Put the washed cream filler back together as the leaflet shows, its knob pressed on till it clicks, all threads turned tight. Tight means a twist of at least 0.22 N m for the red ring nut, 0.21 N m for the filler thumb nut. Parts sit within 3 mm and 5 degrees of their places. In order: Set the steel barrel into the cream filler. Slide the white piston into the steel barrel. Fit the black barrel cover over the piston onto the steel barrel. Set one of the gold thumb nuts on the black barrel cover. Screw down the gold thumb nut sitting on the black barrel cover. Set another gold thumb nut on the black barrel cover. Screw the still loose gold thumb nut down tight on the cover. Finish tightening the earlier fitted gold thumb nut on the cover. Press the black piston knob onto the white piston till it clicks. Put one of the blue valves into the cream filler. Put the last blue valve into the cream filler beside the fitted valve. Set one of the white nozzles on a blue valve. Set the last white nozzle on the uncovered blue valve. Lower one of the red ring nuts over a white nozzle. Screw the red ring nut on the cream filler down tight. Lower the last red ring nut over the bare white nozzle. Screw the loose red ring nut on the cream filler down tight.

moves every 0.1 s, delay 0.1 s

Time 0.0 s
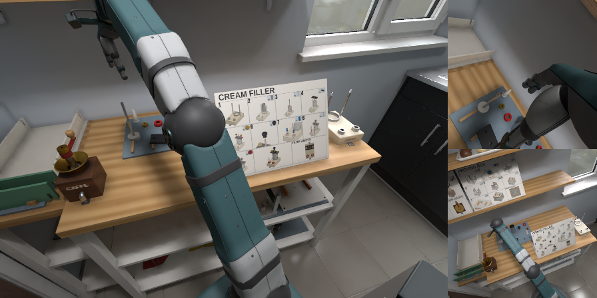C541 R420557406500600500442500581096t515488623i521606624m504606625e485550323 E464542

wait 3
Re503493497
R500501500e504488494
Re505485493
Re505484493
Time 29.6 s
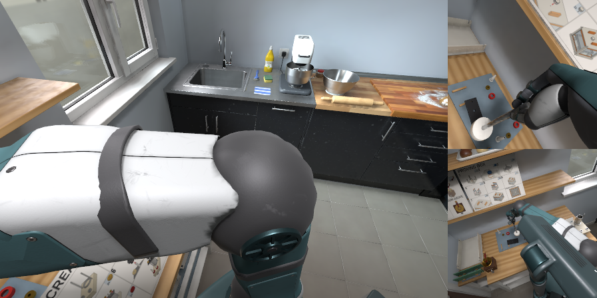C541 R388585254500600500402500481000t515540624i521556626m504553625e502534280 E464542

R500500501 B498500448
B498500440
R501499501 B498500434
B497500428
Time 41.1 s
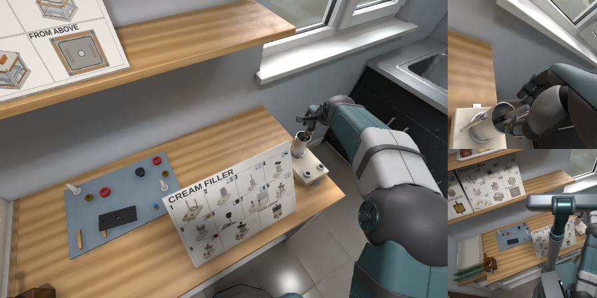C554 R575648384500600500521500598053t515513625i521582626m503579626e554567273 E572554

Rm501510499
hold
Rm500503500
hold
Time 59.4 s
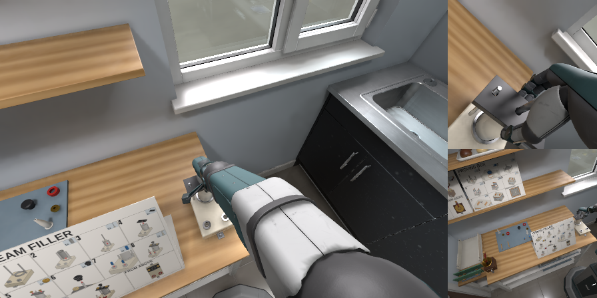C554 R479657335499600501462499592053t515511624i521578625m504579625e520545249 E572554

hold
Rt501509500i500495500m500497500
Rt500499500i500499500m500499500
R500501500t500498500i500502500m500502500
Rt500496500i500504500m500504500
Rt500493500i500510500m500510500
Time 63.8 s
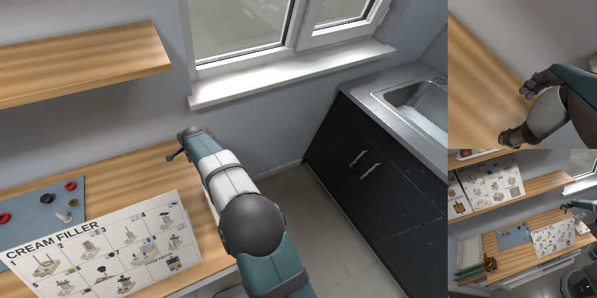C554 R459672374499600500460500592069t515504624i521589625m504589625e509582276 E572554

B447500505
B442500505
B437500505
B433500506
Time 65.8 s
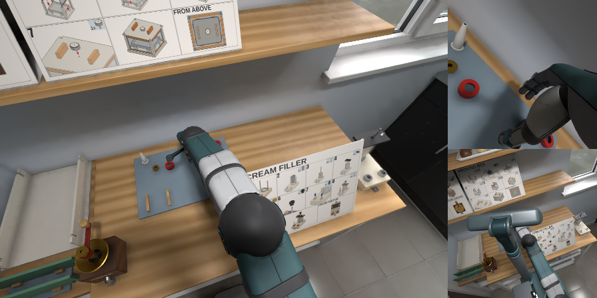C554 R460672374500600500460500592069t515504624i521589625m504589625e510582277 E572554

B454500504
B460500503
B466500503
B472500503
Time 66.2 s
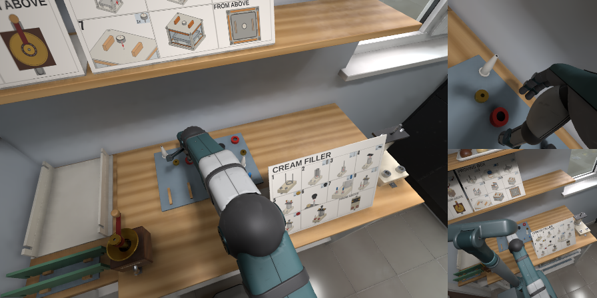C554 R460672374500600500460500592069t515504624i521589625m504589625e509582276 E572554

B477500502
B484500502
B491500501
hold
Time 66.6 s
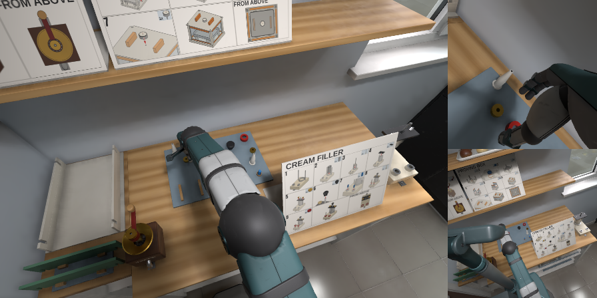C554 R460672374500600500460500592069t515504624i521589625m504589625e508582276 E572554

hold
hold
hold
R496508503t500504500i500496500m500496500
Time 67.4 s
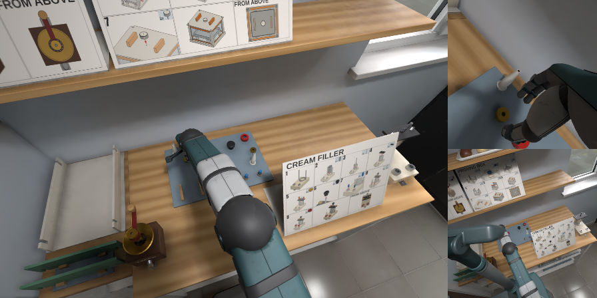C554 R457679377500600500459500591048t515515624i521577625m504578626e506589278 E572554

R498525502t500502500i500497500m500497500
R499521500t500503500
R500516500t500501500i500499500m500499500
R500509500t500506499i500495499m500497499
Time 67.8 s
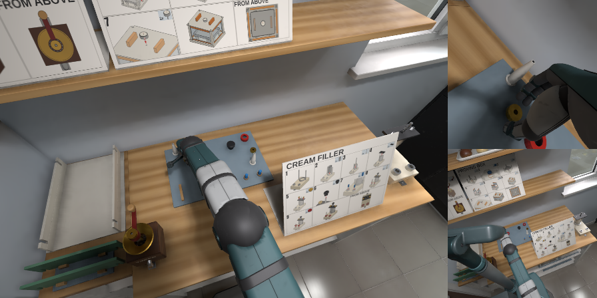C554 R456689377500600500459500591040t516519625i521573625m504573625e504598280 E572554

R500503500t500502500i500498500m500499500
Ri500501500
Rm500501500
Rt500504500i500496500m500495500
Rt500505500i500495500
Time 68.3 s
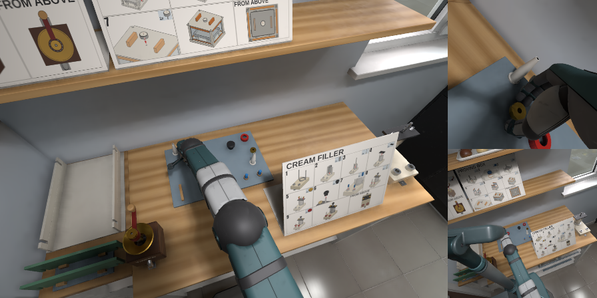C554 R456691377500600500459500591037t515521624i521572625m504572625e504599280 E572554

Rt500505500
Rt500504500i500495500m500495500
Rt499504500m500495500
Rt499504500i500495500m500495500
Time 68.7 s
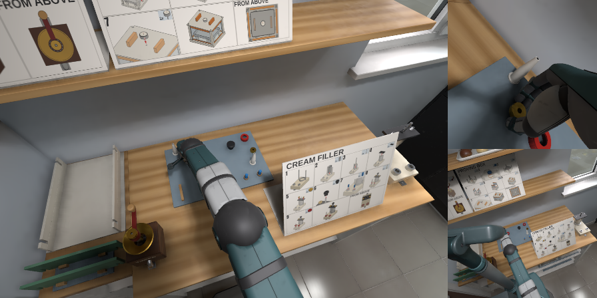C554 R456691377500600500459500591026t516526624i521567625m504567625e504599280 E572554

Rt500501500i500499500m500499500
Rt501507498i500497499m500498499
Rt501513496i500493498m500497498
Rt501516495i500491497m500495498
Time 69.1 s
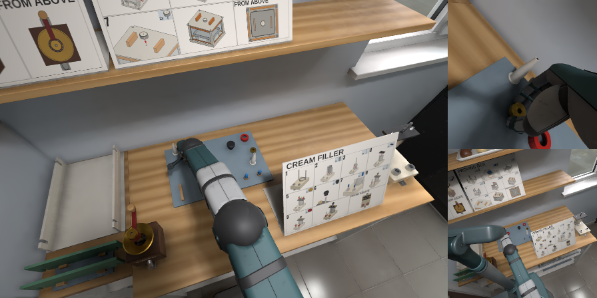C554 R456691377500600500459500591022t515527624i521564625m504565626e504599280 E572554

hold
Rt501515496i499490497m500493498
hold
hold
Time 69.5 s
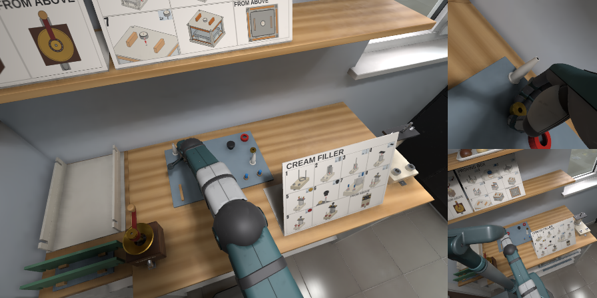C554 R456691377500600500459500591020t515529624i522564625m504565625e504599280 E572554

R501489500
R502478499
R510471497500501500500
R520470494500502500500
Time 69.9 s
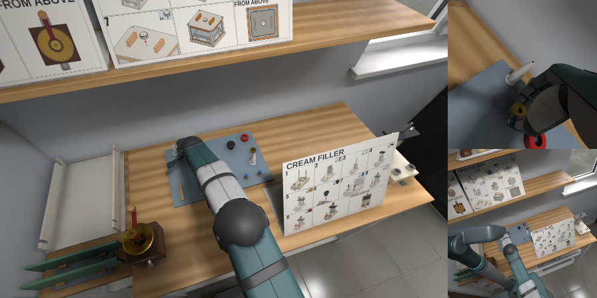C554 R456687377500600500459500591020t515529624i521564625m504564626e505596280 E572554

R531469492500504500500
R539469489500505500500
R543471487499506500500
R542474487499505499500
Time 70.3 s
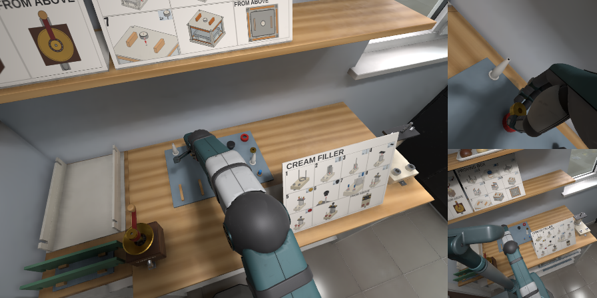C554 R467674374499600501463499593020t515529624i521564625m504564626e510580276 E572554

R535480490499504499500
R525486493499503500500
R514493497499502500500
hold
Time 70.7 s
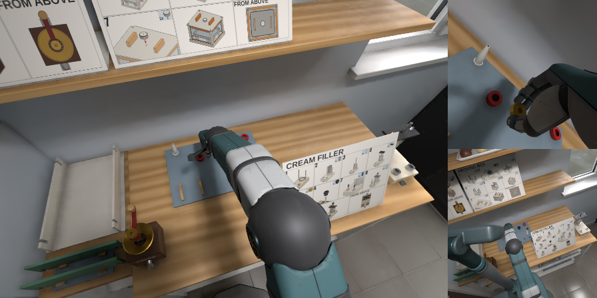C554 R481666370500600500469500595020t515529624i521564625m504564626e517568272 E572554

R502500500
hold
R501500500500500500500
R501500500 B504500500
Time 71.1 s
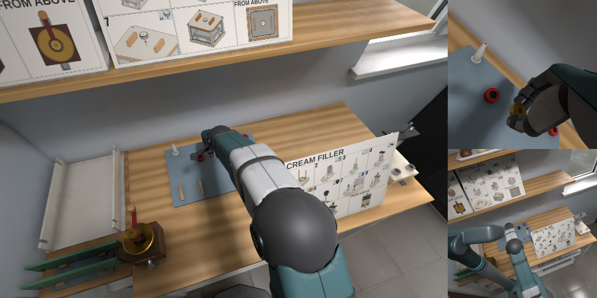C554 R483665370500600500470500595020t515529624i521564625m504564626e518567271 E572554

B511500500
B520500499
B529500497
B537500496
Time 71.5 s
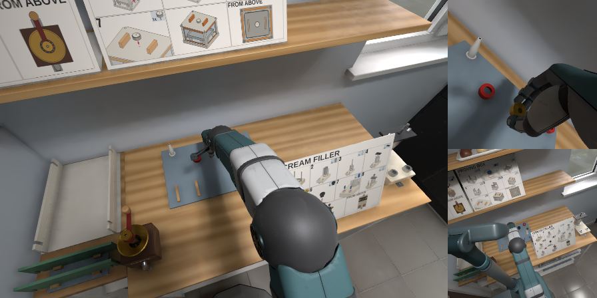C554 R483665370500600500470500595020t515529624i521564625m504564626e517567271 E572554

B544500496
B550500496
B557500495
B562500494
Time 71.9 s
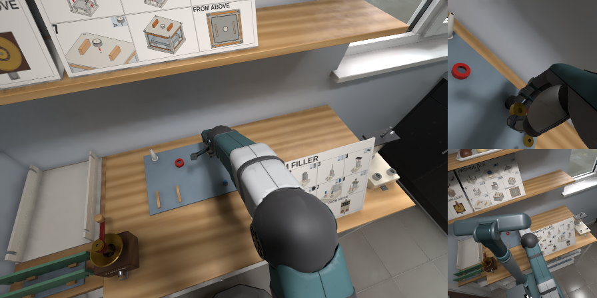C554 R483665370500600500470500595020t515529624i521564625m504564626e515567270 E572554

B566499494
B570499494
B573500495
B574500496
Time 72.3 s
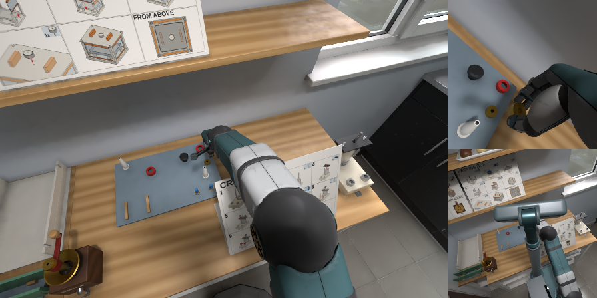C554 R483665370500600500470500595020t515529624i521564625m504564626e518567271 E572554

B574499493
B574499493
B573500495
B570500496
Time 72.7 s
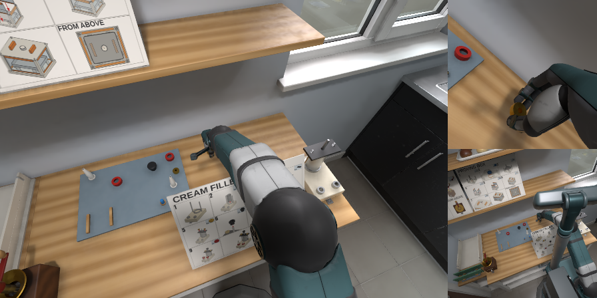C554 R483665370500600500470500595020t515529624i521564625m504564626e514567270 E572554

B567500494
B563499494
B557500495
B550500497
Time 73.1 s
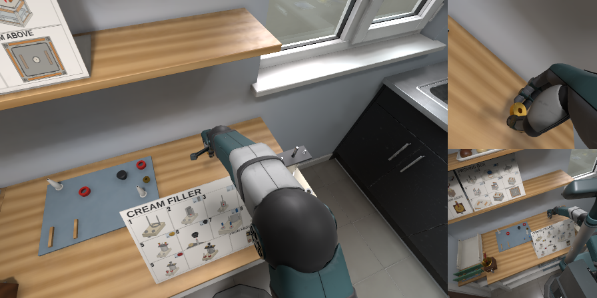C554 R483665370500600500470500595020t515529624i521564625m504564626e514567270 E572554

R498499499 B544500497
B537500496
Rt502515496m500493497 B529500497
B520500498
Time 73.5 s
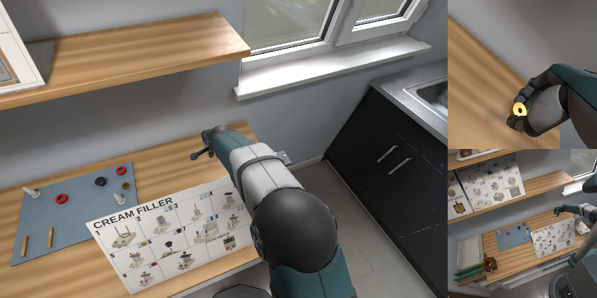C554 R483665370500600500470500595020t515529624i521564625m504564626e516567271 E572554

B512500499
hold
hold
hold
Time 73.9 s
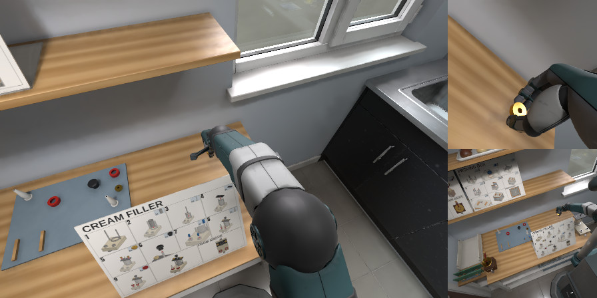C554 R483665370500600500470500595020t516529624i521564625m504564625e518567271 E572554

hold
hold
R511492502500502500500
R522483504500504500500
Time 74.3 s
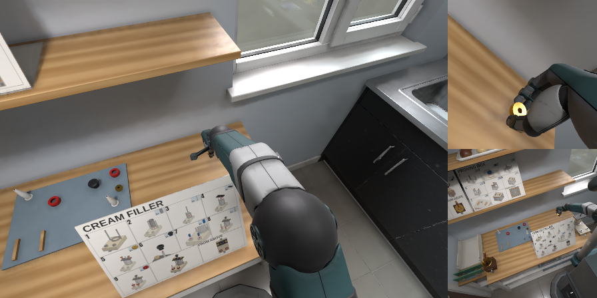C554 R483665370500600500470500595020t516529624i521564625m504564625e518567271 E572554

R536473506500506500500
R546468506500507500500
R552465505500508500500
R555465502500509500500
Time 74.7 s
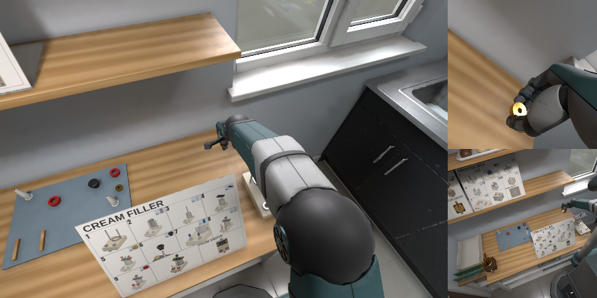C554 R499654372500600500479500598020t516528624i521564625m504564625e524562269 E572554

R557466497500509500500
R559469491500509500500
R558475481500509500500
R556482472499509500500
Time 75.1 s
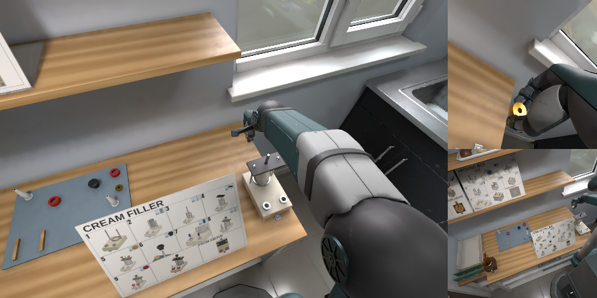C554 R522641370500600501492499600020t516529624i521564625m504564625e533553262 E572554

R552492466499509500500
R545502466500508500500t500515496m501493497
R532512475500505499500
R519516486499503499500
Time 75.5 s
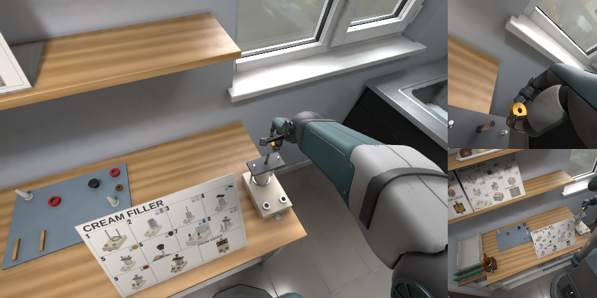C554 R541639357500600501504499600020t516528624i521563625m504564625e540544251 E572554

R509512495
hold
hold
hold
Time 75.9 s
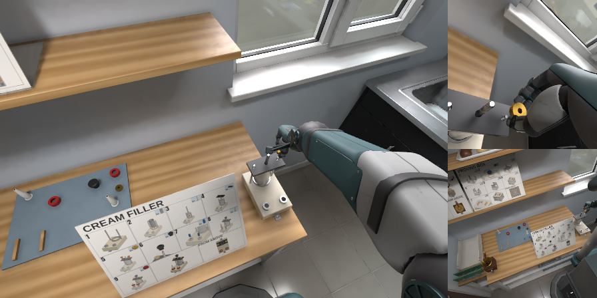C554 R544643355500600500506500600020t515528624i521563625m504564625e542544251 E572554

R500500500
hold
R500500500
R500500500
hold
R500500500
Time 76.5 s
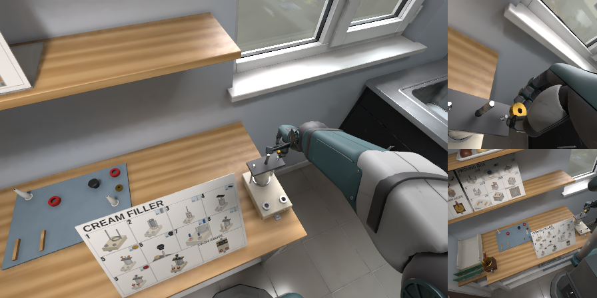C554 R544643355500600500506500600020t515528624i521563625m504564625e542544251 E572554

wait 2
R500509500
R500517501
R500519501
R500515500
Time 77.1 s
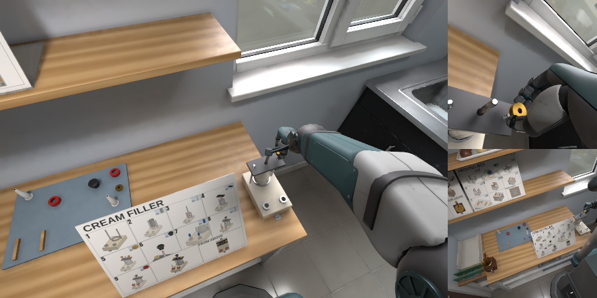C554 R544646355500600500506500600020t515528624i521563625m504563625e542545253 E572554

R500511499
R500509499
R500506500
hold
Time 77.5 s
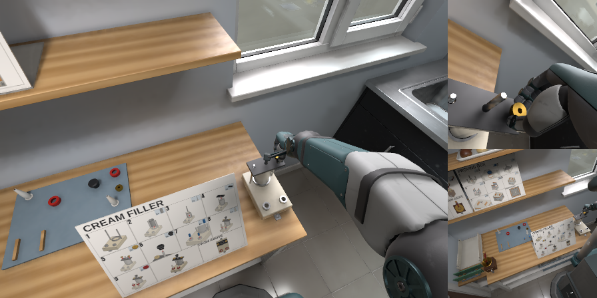C554 R544652355500600500506500600020t515528624i521563625m504564625e542547255 E572554

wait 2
Rt501512497i499493498m500495498
Rt500504499i500498499m500498499
Rt500499500i500501500m500501500
Rt500497500i500503500m500503500
Rt500495500i500505500m500505500
Rt500494500i500506500m500507500
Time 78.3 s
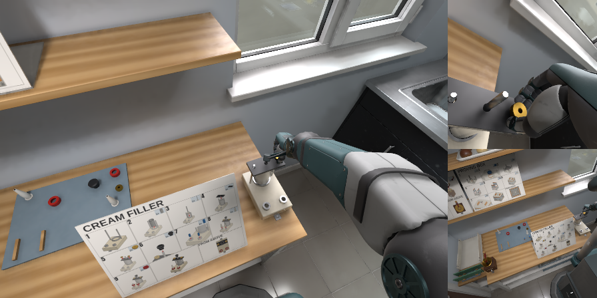C554 R544652355500600500506500600025t515526624i521566625m504566625e542547255 E572554

Rt500497500m500505500
Rm500502500
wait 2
R501500500
R507500499500502500500
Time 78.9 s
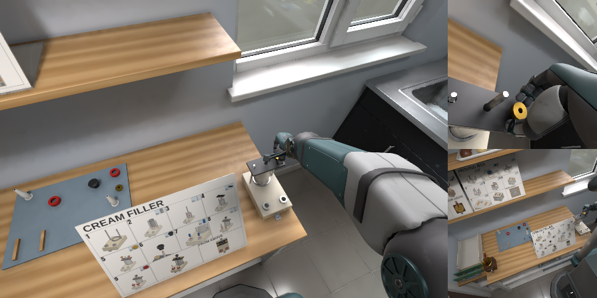C554 R544652355500600500506500600034t515522624i521571625m504571625e542547255 E572554

R513500500500503500500
R513500510
R508500517
R496501509500499500500
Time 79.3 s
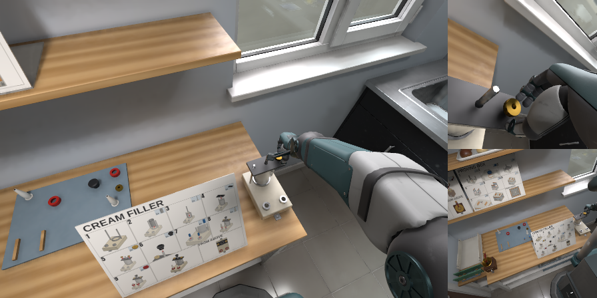C554 R548652357500600500508500600034t515522624i521571625m504571625e543548257 E572554

R485500498501498500500
R480500501501497500500t503506500
R481500507500497500500t506506500
R482500490500497500500t507509499
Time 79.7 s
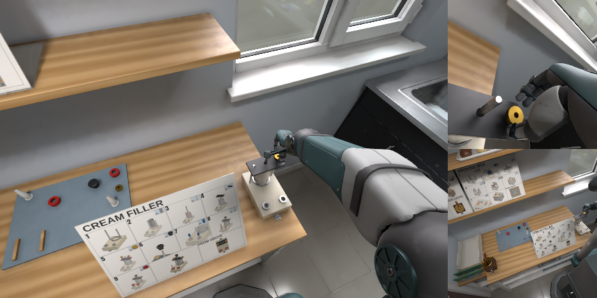C554 R544652359500600500506500600040t510516625i521571625m504571625e542549258 E572554

R485500468t506512499
R499499474t502506499
R515499496500503500500t499499500
R528502502499505500500
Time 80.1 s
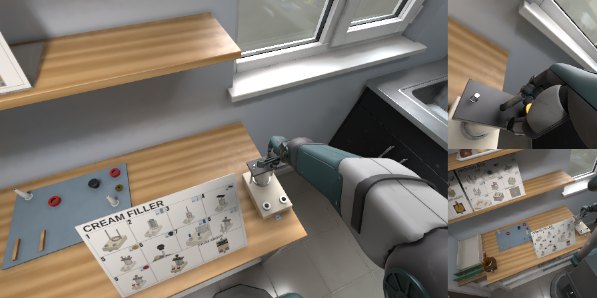C554 R539652352500600501503499600034t517525624i521571625m504578627e541545254 E572554

R534501496500506500500m499492498
R523499509500504500500i500499500m500494499
R508500528i499494500m500499500
R491502523499498500500i500497500
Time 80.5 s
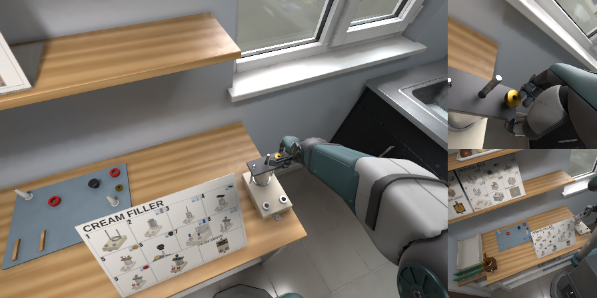C554 R549652354500600501509499600034t516523624i521574625m504570625e543547255 E572554

R482501504500497500500
R480498500501496500500m500501500
R481500507501497500500t508505500
R482501491500497500500t507507500
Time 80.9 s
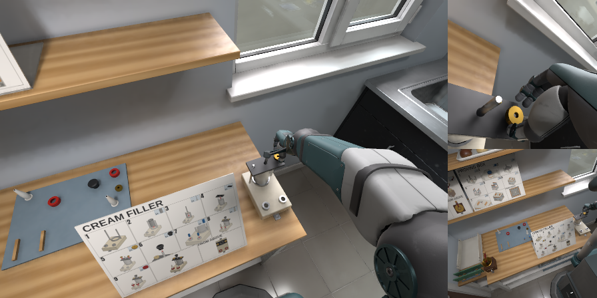C554 R543652360500600500505500600040t511516624i521571625m504571625e541550259 E572554

R486500468500498500500t505511500
R500498473501500500500t501505500
R515499495501503500500t499500500
R528502502499505500500t498498500
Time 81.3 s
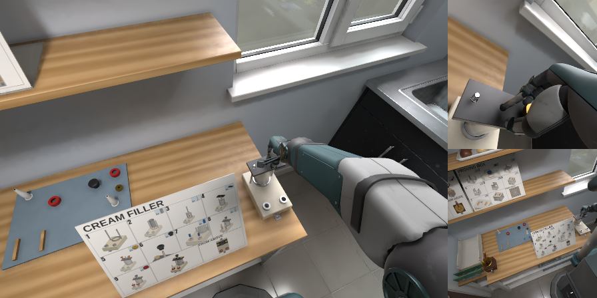C554 R539652352500600501503499600035t517525624i521571625m505578627e541545254 E572554

R534501497499506500500t498498500m499492498
R523499509m500493499
R508500527m500498500
R493501523500499500500m500501500
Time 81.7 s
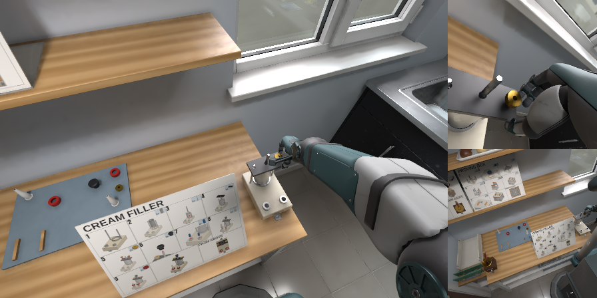C554 R549652356500600500509500600033t515523624i521572626m504569625e543549258 E572554

R483501504500497500500
R480499501501496500500
R481500507501497500500t507505500
R482501491500497500500t507508500
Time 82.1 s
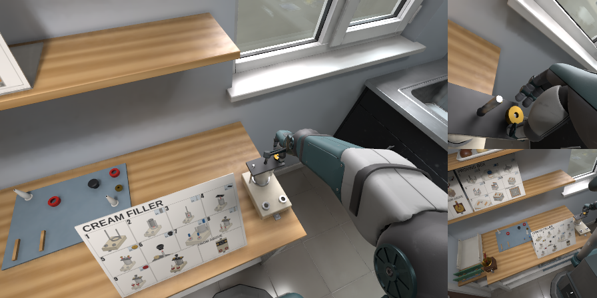C554 R544653359500600500505500600039t510517625i521571625m504571625e542549259 E572554

R486500468t505511499
R500498473500500500500t502506499
R515498495500503500500t499500500
R528502502500505500500t498498500
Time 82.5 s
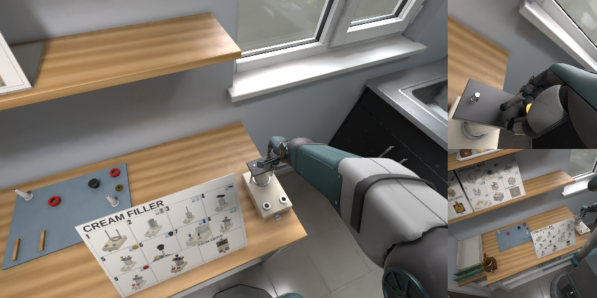C554 R539652352500600501503499600035t517525624i521571625m505578626e541546254 E572554

R534501497500507500500m499492499
R523499509m500493499
R508500527499501500500m500498500
R493502523499498500500m500501500
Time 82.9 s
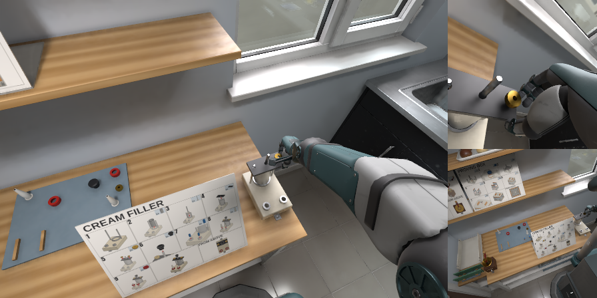C554 R549652354500600501510499600034t515523624i522574626m504570625e543547255 E572554

R483501503500497500500
R481499492501496500500
R483500495501497500500t507505500
R490501500t505505500
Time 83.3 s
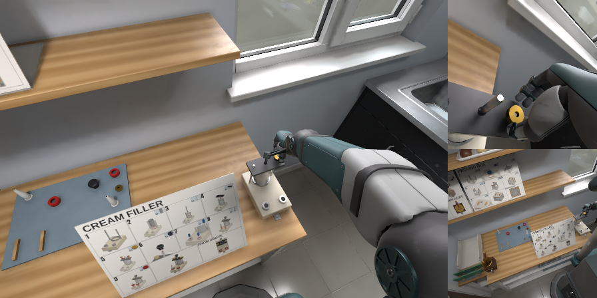C554 R543653358500600500505500600036t514520624i521571625m504571625e541548258 E572554

Rt502503500
R499499498t499500500
hold
hold
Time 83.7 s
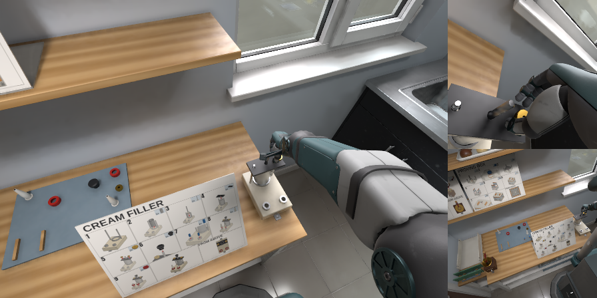C554 R541653357500600500504500600032t516524624i521571625m504571625e541548257 E572554

hold
R494500485500499500500
R490500475500498500500
R500499485500500500500
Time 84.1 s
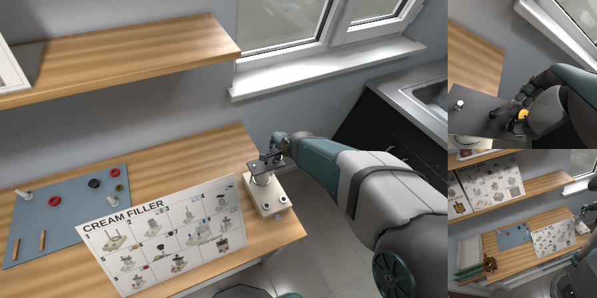C554 R540653355500600500504500600033t515523624i521571625m504571625e541547255 E572554

R515500501499503500500
R529501502499505500500m499493499
R534500496500506500500m499492498
R523500509m500493498
